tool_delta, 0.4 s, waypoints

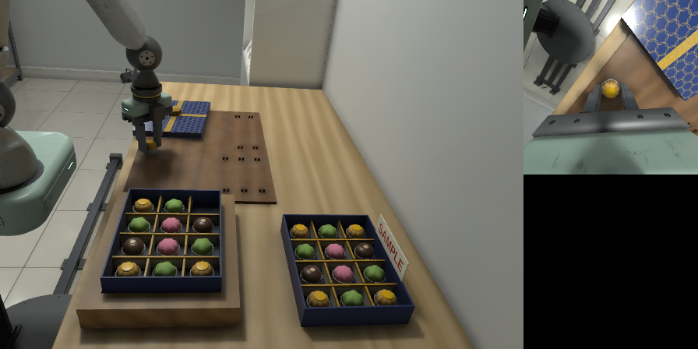R -234 495 908, 0 100 0, 64 0 77, 35. Base. Camera 528, 4 52 85, 100 -8 0

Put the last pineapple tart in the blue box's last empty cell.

R500500470500499500497 B500500500
